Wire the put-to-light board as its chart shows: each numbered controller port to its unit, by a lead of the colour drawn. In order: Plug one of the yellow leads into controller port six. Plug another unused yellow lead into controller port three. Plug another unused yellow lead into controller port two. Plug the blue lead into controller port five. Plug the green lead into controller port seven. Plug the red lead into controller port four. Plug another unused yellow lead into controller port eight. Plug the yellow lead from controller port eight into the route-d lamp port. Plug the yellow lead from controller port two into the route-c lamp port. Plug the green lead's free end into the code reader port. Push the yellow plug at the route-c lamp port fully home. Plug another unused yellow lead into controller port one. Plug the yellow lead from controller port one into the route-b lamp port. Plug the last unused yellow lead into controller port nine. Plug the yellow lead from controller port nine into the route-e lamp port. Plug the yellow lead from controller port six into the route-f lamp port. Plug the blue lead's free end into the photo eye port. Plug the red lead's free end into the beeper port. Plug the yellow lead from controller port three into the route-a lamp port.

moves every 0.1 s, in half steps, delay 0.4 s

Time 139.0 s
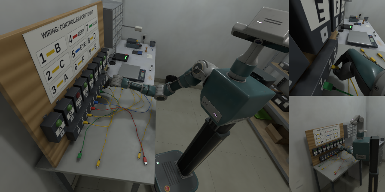C540 R446672468444582506511500599001t513536623i516558626m507545563r490543556l478541551e553650440

hold
hold
hold
R500500496t506522491i505474488
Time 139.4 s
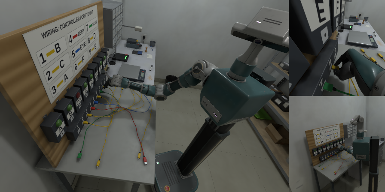C540 R446672468443582506511500599000t511536623i516558626m507545563r490543556l478541551e552650440

R506498500500500500500t502508498i502491497
R506498500t499500500i500501500
R506500498500500502500t499499500
R512502497501498510500t499498500i499501500
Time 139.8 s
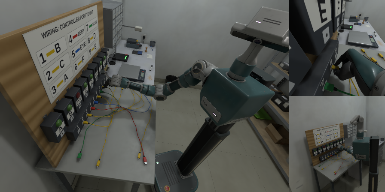C540 R445672468443582506511500599001t512536623i516558626m507545563r490543556l478541551e552650440

R520504499501498522500i500501499
R526506499501496528500t500496500i499505499m500500502r500499501l500499501
R526506497502496530500t502495500m500501504r500500503l500499504e557520511
R522506497504496530500t503496501i499503500m500499507r500498506l500499503e555516511
